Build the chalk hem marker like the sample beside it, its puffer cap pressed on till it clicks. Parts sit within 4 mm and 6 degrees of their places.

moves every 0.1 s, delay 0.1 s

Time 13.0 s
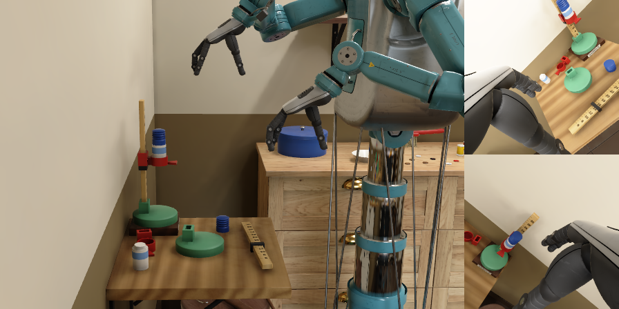C515 R492554661500600500400500499096t515488623i521606624m504606625e530526730 L537587595500600500600500501096t515512623i521394624m504394625e628554568

hold
B500503502
B501511506
B502523512
B502534519
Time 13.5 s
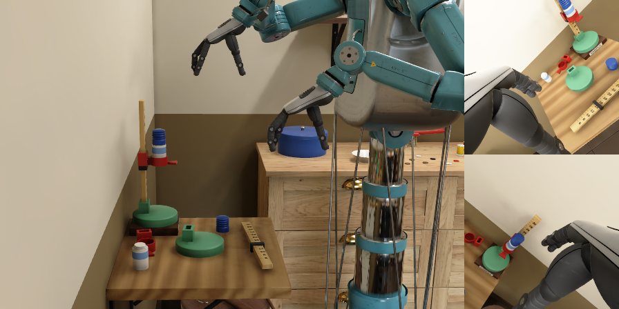C515 R492554655500600500400500497096t515488623i521606624m504606625e529526724 L539587590500600499600500503096t515512623i521394624m504394625e629554564

B502544525
B502551529
B503558532
B503562534
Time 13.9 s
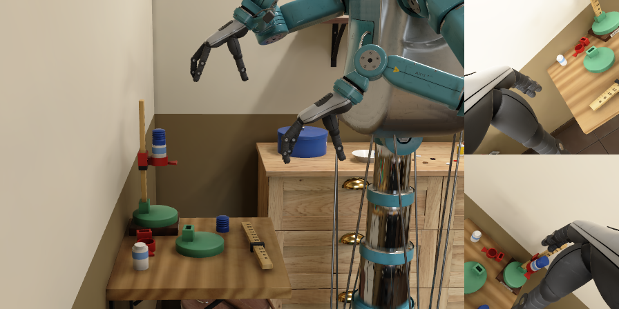C515 R494554622500600500401500489096t515488623i521606624m504606625e525526695 L546587562500600500599500511096t515512623i521394624m504394625e639554544

B503565536
B502565537
B502563536
B502560534
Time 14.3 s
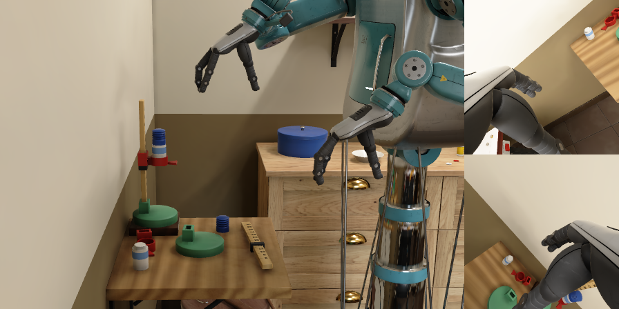C515 R501554581500600500403500478096t515488623i521606624m504606625e523526657 L559587526500600500597500522096t515512623i521394624m504394625e653554520

B503555531
B503547526
B502538521
B501529516
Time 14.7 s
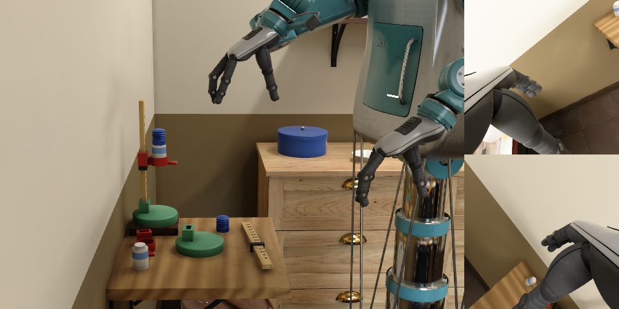C515 R509554550500600500405500470096t515488623i521606624m504606625e525526629 L571587501500600500595500530096t515512623i521394624m504394625e666554503

B501518511
hold
hold
hold
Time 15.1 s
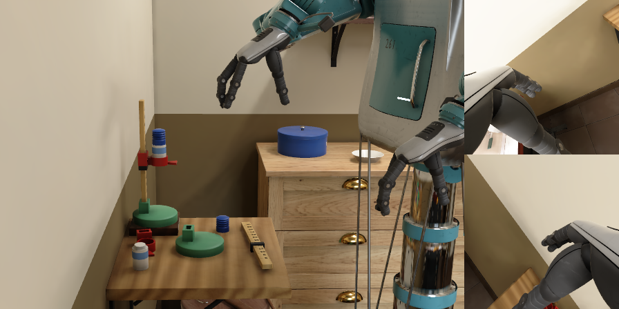C515 R511554544500600500405500468096t515488623i521606624m504606625e526526622 L574587496500600500595500532096t515512623i521394624m504394625e669554499

hold
hold
hold
hold
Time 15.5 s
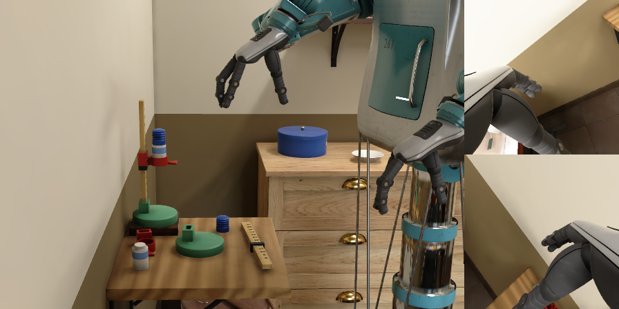C515 R511554544500600500405500468096t515488623i521606624m504606625e526526623 L574587496500600500595500532096t515512623i521394624m504394625e669554499

hold
hold
hold
hold
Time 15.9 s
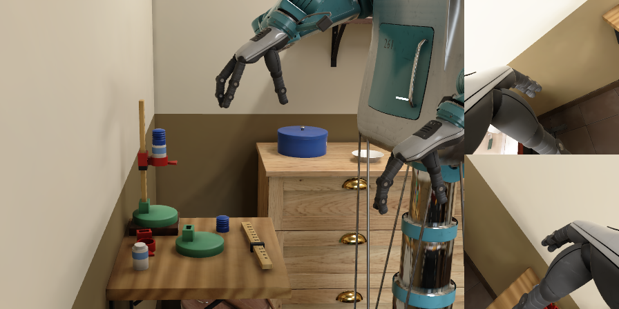C515 R511554545500600500405500468096t515488623i521606624m504606625e526526623 L574587497500600500595500532096t515512623i521394624m504394625e669554499

R500503500e502508499 L500503500e500504501
R500509500e505520497 L500509500e500510501
R500517500e506529496 L500516500e500517501
R500522500e505533496 L500521500e500521502
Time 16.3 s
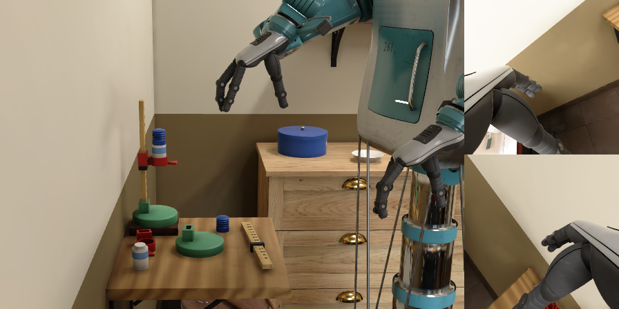C515 R511558545500600500405500468096t515488623i521606624m504606625e527533622 L574591497500600500595500532096t515512623i521394624m504394625e669558500

R500526500e506536497 L500526500e500523503
R500527500e506535497 L500527500e500523504
R500524500e504531497 L499525499e499523503
R499521500e503528497 L499523499e498522502
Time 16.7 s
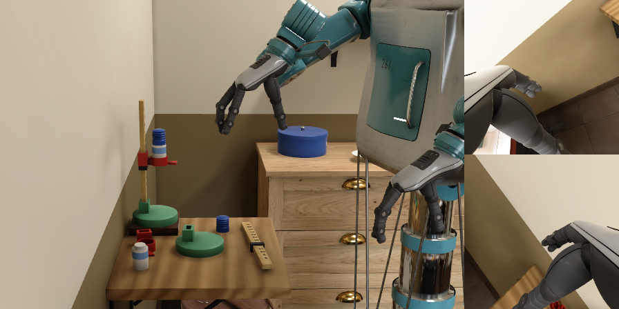C515 R511568545500600500405500468096t515488623i521606624m504606625e529545621 L574601496500600500595500532096t515512623i521394624m504394625e669565501

R499521500e503528497 L500523500501500499500e498521501
R500521500e503528497 L500523500e498520500
R501520500e502526496 L500521500500500499500e498520499
R500520500e501526496 L500522500500500499500e498520499
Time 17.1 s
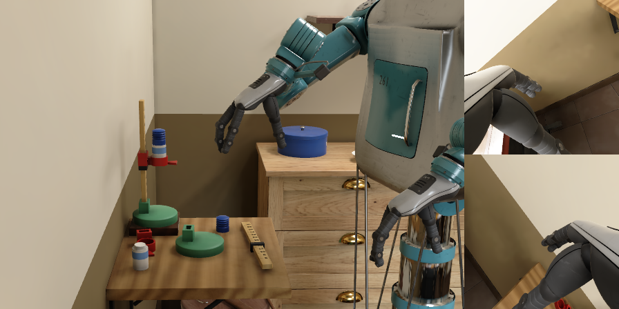C515 R511578545500600500405500468096t515488623i521606624m504606625e530560619 L574612496501600501595498532096t515512623i521394624m504394625e668576501

R500521500e502528496 L499524500e498520499
R500522500e503529496 L499525500501500499500e498521499
R500521500e503528496 L500524500e498520499
R500521500e503529495 L500524500500500499500e498520499
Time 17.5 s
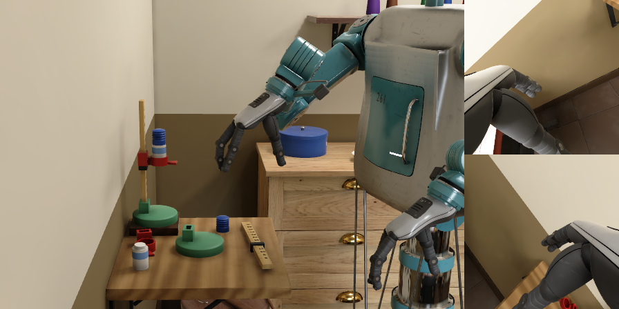C515 R511587545500600500405500468096t515488623i521606624m504606625e531572618 L574622496503600502595497532096t515512623i521394624m504394625e667585501

R500520500e504530494 L500523500500500498500e498521499
R500516500e504528493 L500520500e497520498
R501510500e505522492 L499513500e498515497
Re506513494 Le499507498
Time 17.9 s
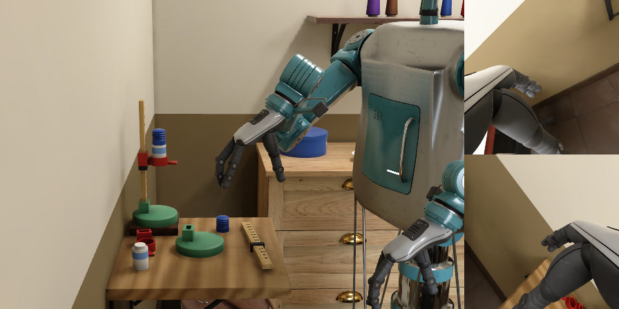C515 R511594545500600500405500468096t515488623i521606624m504606625e533584615 L574631496505600502595495532096t515512623i521394624m504394625e667593500

hold
hold
hold
hold
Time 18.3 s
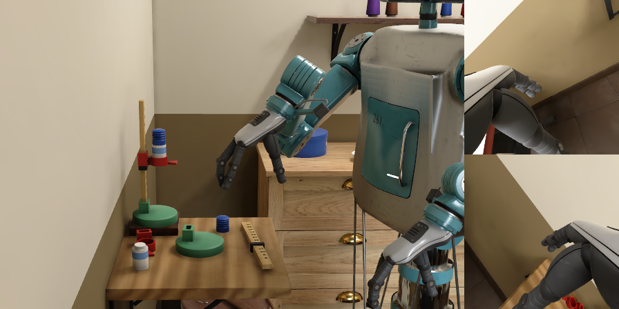C515 R511593545500600500405500468096t515488623i521606624m504606625e534585614 L574631496505600501595495532096t515512623i521394624m504394625e666593500

R500500506t500502501i500498501m500497500e495500507
R501501514499501500500t500508501i500492501m500492500e489499515 L501501500
R502508524t500511501i500489501m500488500e486503527
R503518532498502499500t500512500i500487500m500488500e485508539
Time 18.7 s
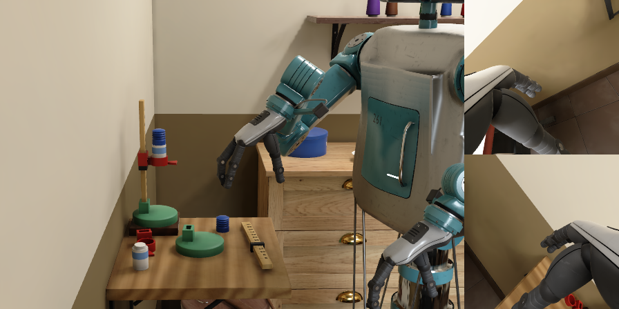C515 R511595550500600499405499469088t515495624i521598626m504599625e530585620 L574631496505600502595495532096t515512623i521394624m504394625e667593500

R504526538497503498500t500512500i500489500m500488500e485509549
R504530541496504498500t500512500i500489500m500488500e486506555
R504533542496504499500t500514500i500488500m500488500e493507556
R504534541496504499500t500513500i500489500m500488500e503513554
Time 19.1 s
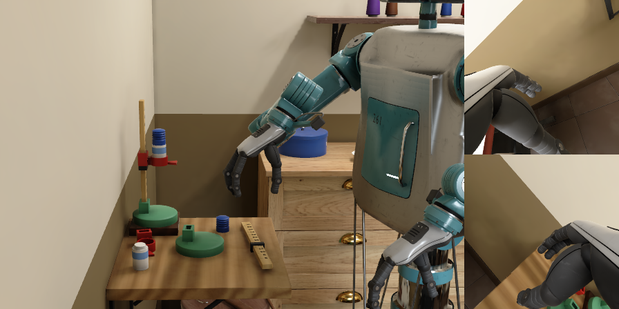C515 R513607567501600493404499474059t515510624i521583626m504584625e525588643 L574631496505600502595495532096t515512623i521394624m504394625e667593500

R504534540496504498500t500503500i500498500m500499500
R504535540496504498500t501514498i500491499m500495499
R504536539496504499500t500501500i500496500m500496500
R504537538496504499500t500503500
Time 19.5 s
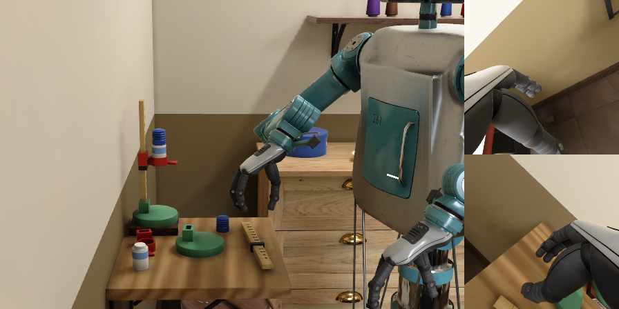C515 R515622584502599487402499479039t516522624i521574625m504577625e532595665 L574631496505600502595495532096t515512623i521394624m504394625e667593500

R503537537496504499500t500503500i500497500m500499500
R503537536497503499500t501517497i500489498m500496499
R503535531497503499500t500499500i500501500m500499500
R503531524
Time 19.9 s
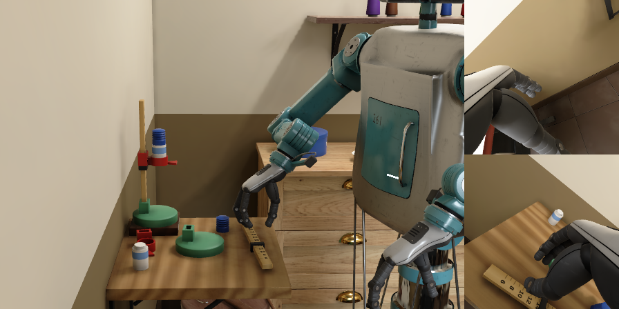C515 R517637598503598481401500484026t516529623i521567624m504573625e543595685 L574631496505600502595495532096t515512623i521394624m504394625e667593500

R501524515499501500500i500506501
R500517508499501500500
R500509503
hold
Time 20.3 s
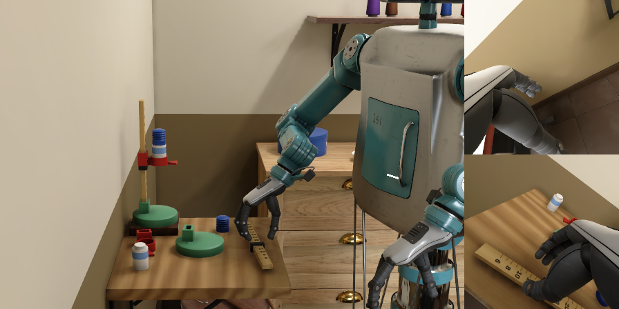C515 R518645603503598480401500486039t515520624i521574625m504574625e547595689 L574631496505600502595495532096t515512623i521394624m504394625e667593500

hold
hold
R500505500
R500511499t500503500i500497500m500497500
R501516499t500504500m500499500
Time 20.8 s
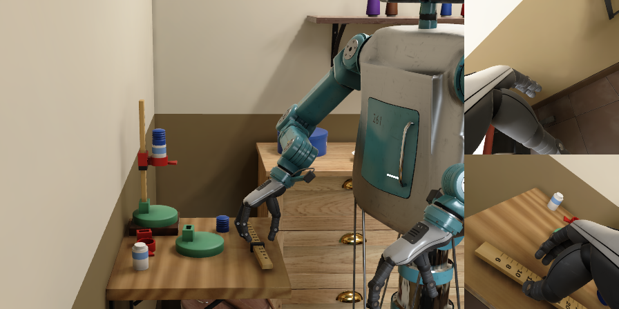C515 R518646603503598480401500486039t515520624i521573625m504574625e547596689 L574631496505600502595495532096t515512623i521394624m504394625e667593500

R501517498t501514498i500491498m500496499
R501514499t500501500i500499500m500499500
R500510500t500508498i500494499m500496499
R500506500t501516495i500489497m500492498
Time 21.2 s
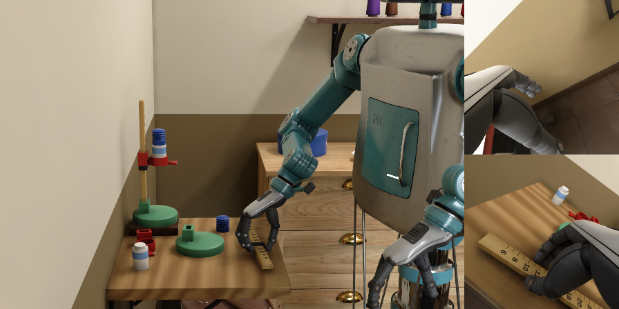C515 R518652602503598480401500486026t516528623i521567624m504571625e549597688 L574631496505600502595495532096t515512623i521394624m504394625e667593500

Rt503529489i499480493m500488496
Rt503529488i499480493m500490497
Rt503529488i499478492m500490497
hold
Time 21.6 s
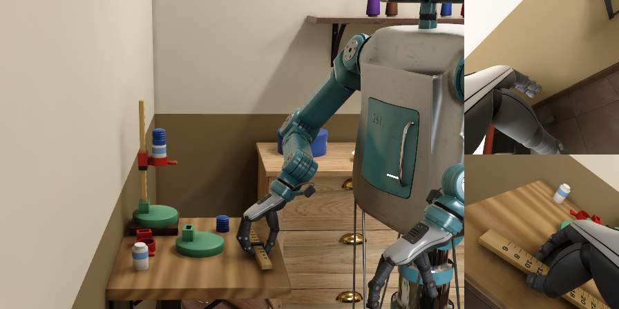C515 R518654602503598480401500486018t516532622i521565624m504566624e549598688 L574631496505600502595495532096t515512623i521394624m504394625e667593500

R500499500i499478492m501489497
R500494500t504530487
R500489500
R500483500
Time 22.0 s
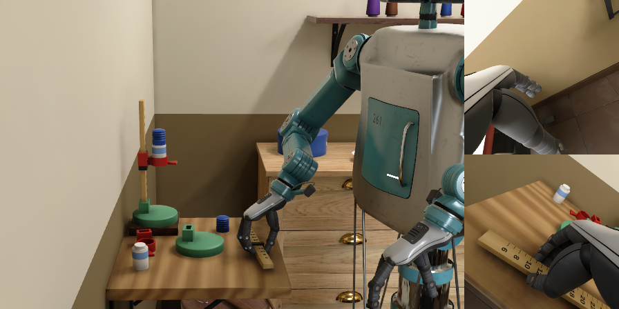C515 R518652602503598480401500486018t515532623i521564625m505565625e549597688 L574631496505600502595495532096t515512623i521394624m504394625e667593500

R500480500
R499482500
R500487500
R500493500501500499500
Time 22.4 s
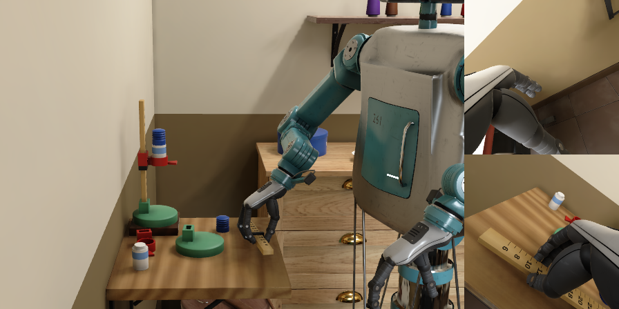C515 R518645602503598480401500486018t515532623i521564625m505565625e547596689 L574631496505600502595495532096t515512623i521394624m504394625e667593500

hold
hold
hold
R496496500501498503500
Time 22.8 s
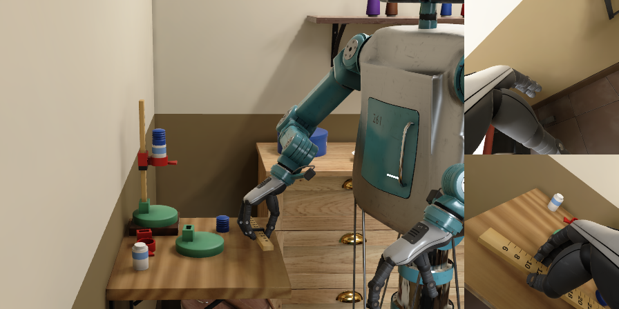C515 R518644602503598481401501486018t515532623i521564625m505565625e547596689 L574631496505600502595495532096t515512623i521394624m504394625e667593500

R492492500503497505500
R489489501506495509500e490494497
R487488501508493512500
R486488503509492514500
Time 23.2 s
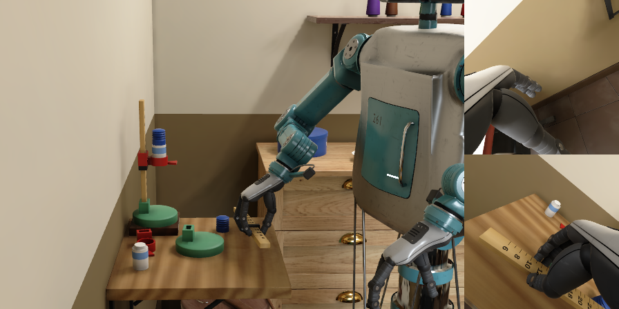C515 R514640603495599486402492480018t515532623i521564625m505565625e544594688 L574631496505600501595495532096t515512623i521394624m504394625e667593500

R487488503510491514500
R488489504510491514500
R488489504510491514500
R489490504510491515500
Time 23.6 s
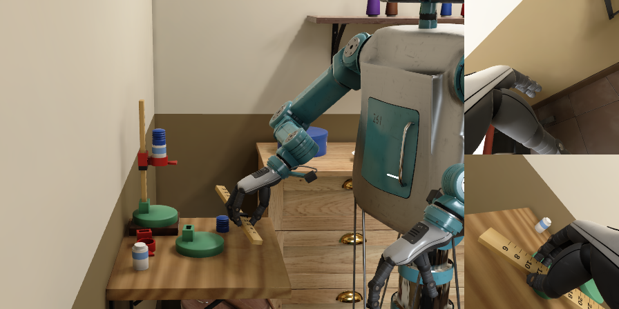C515 R508635605475597499409477465018t515532623i521564625m505565625e541592688 L574631496505600502595495532096t515512623i521394624m504394625e667593500

R489490504509491515500
R489492504509491514500
R489492505510491514500
R489492505510491515500
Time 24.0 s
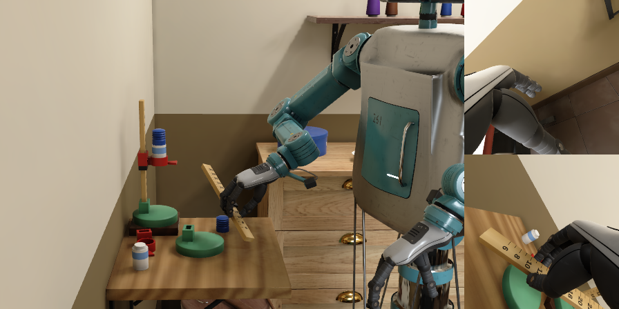C515 R503631606457590506420466452018t516532623i521564625m505565625e541590689 L574631496505600502595495532096t515512623i521394624m504394625e667593500

R489492505510491515500
R490493505510491515500
R489493506509492515500t505530487m500489495e497491507
R489493506509492514500
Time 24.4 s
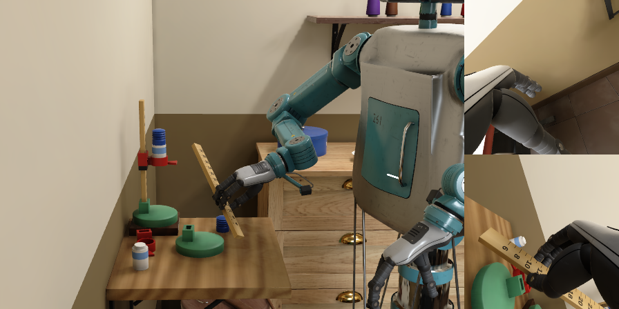C515 R497628609438577512436458436018t516532623i521564625m505565625e540588691 L574631496505600502595495532096t515512623i521394624m504394625e667593500

R489493506510491514500
R489493507510491514500
R488493507510491515500
R487494507509491515500t502531486m500491496
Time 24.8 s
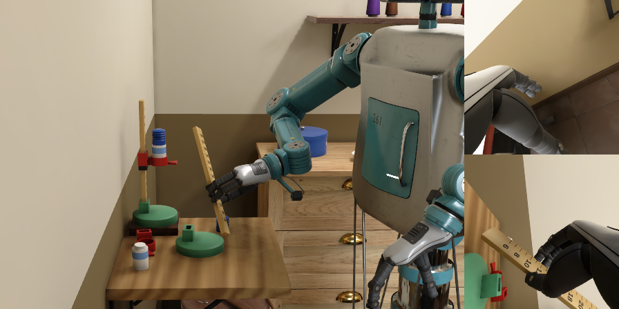C515 R492624612421560513454457423018t518531623i521564625m504564624e540584695 L574631496505600502595495532096t515512623i521394624m504394625e667593500

R487495508509491514500
R487494508510491514500
R486494508510492514500
R486495508509492513500
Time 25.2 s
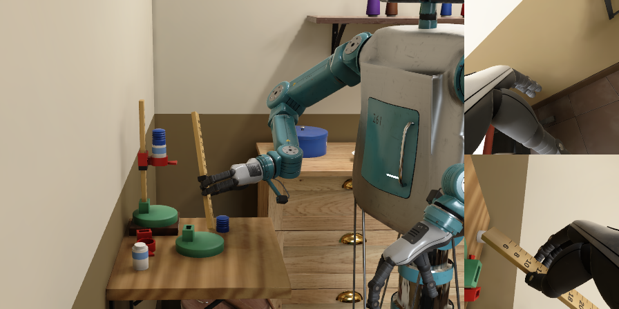C515 R485620615408538508476462411018t518531623i521564625m504564624e540579700 L574631496505600502595495532096t515512623i521394624m504394625e667593500

R486496508508493512500
R487497508506494510500t501530487
R488499507506494509500
R490503506504496506500
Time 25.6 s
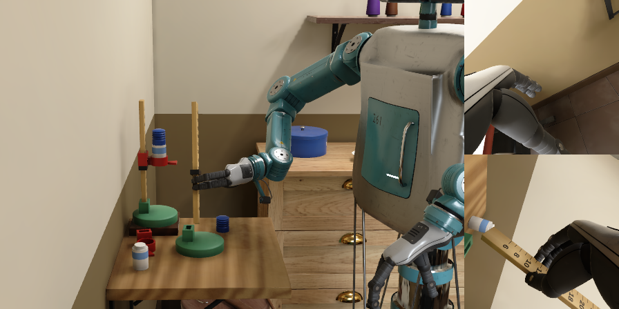C515 R479618618402522502491470405018t517531623i521564625m504564624e541576702 L574631496505600502595495532096t515512623i521394624m504394625e667593500

R492507505502498503500
R496505503501499501500
R499502501
Rt500530487i499479492
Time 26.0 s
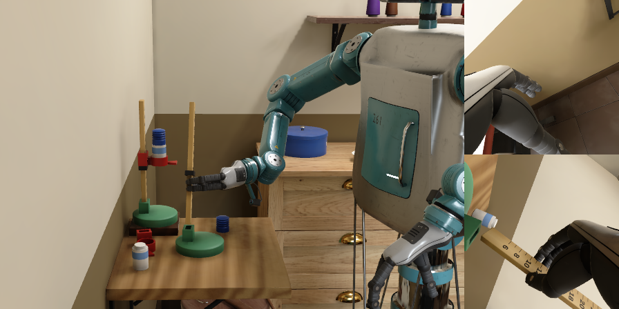C515 R477620620401517499496473404018t517531623i521564625m504564624e541576702 L574631496505600502595495532096t515512623i521394624m504394625e667593500

hold
hold
R500500499501500500500
R499501499503500500500
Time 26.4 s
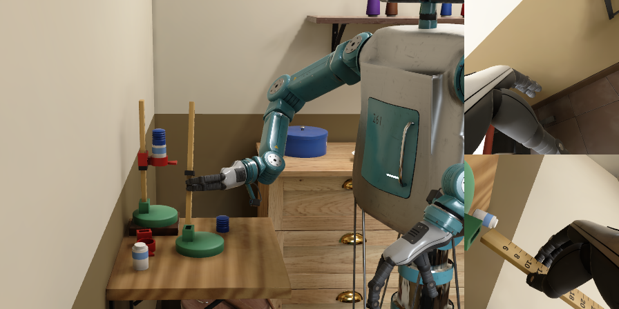C515 R477620620401517499496473404018t516532623i520564625m504564624e541576702 L574631496505600502595495532096t515512623i521394624m504394625e667593500

R499501500504500500500
R500502500504500500500
R500503500503500500500
R500505499503500500500
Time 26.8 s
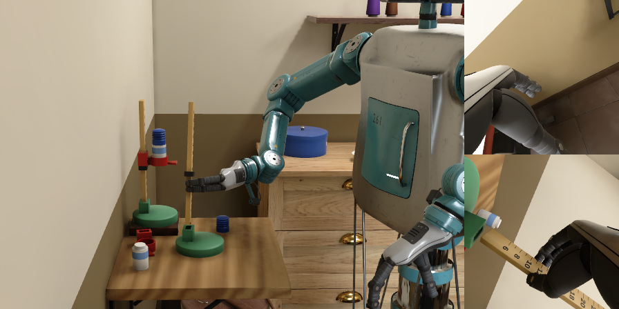C515 R476621620401517500496478403018t516532623i520564625m504564624e540576702 L574631496505600502595495532096t515512623i521394624m504394625e667593500

R500505502503500499500e497497499
R500505504504500499500
R500503503505500500500
R500504500506500500500
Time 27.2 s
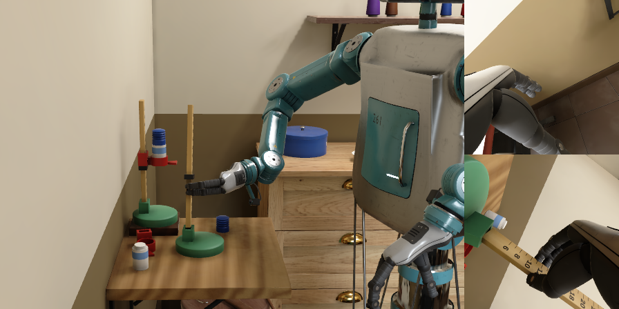C515 R476622620402518501496483402018t516532623i519565625m504564624e540575702 L574631496505600501595495532096t515512623i521394624m504394625e667593500

R499503496508500500500
R499502493510500499500
R500502491511500499500
R500503490510500500500
